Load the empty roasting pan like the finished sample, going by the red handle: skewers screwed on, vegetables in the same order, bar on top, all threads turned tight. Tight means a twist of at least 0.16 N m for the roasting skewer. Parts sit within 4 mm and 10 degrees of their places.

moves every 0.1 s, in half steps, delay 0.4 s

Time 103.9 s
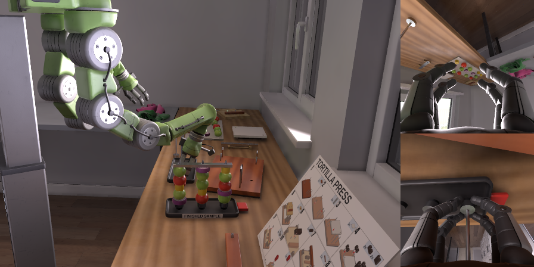C517 R483637568466594502494500400009t518488647i518513647m482515647r482487647e452580510 L426584662542579544427500569044t518530646i518470647m482470647r482530647e380587581

R498500496500502500500t500507497i500490495m500489496r500512496
R498502496500514500500t500518490i500473484m500472486r500529486
R498502496500532500500t500527481i500461470m500459473r500541472
R498502496500554500500t499527480i500459467m500460471r500542468
R496504495500574500500t498524482m500462473r500539471
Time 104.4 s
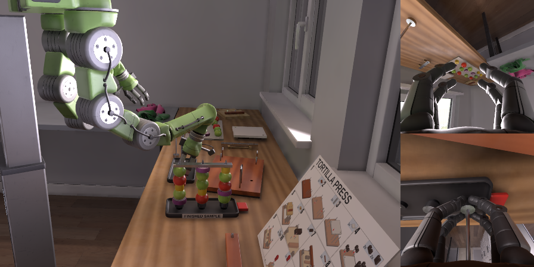C517 R483637568466594502494500400000t519493647i518509648m482515647r482487647e451580510 L427584662542579544427500569044t518530646i518470647m482470647r482530647e380587581

R496504495498582499500t497522484m500463473
R496504495498584499500
R496504495498584499500
R495504497498584499500
R495504497498584499500t497522484
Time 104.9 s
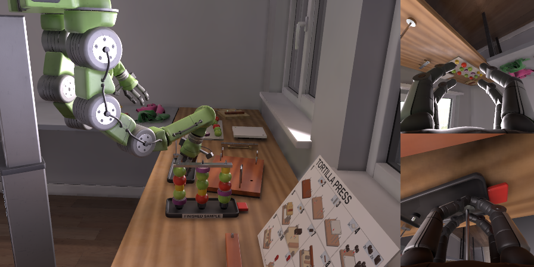C517 R483637568470594517451500413000t521501642i518507646m482506644r482495644e446587502 L426584662542579545427500569044t518530646i518470647m482470647r482530647e380587581

R494504499498584499500
R494504499499584502500
R494504499499584502500
R494504501499584502500
R494504501500584500500r500537472
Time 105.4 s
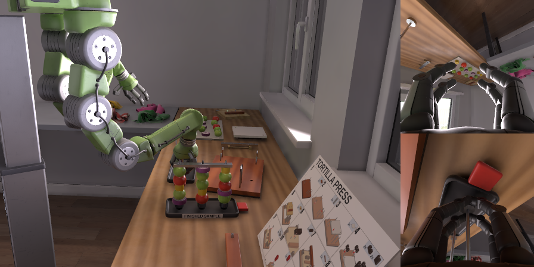C517 R482637568494594534402500480000t521502642i518508647m482506644r482496644e434592491 L426584662542579545427500569044t518530646i518470647m482470647r482530647e380587581

R494504501500584500500t497521486
R496504502499584502500
R498504503499584502500
R498504503500582500500i500456465
R498504503500584500500t497520486
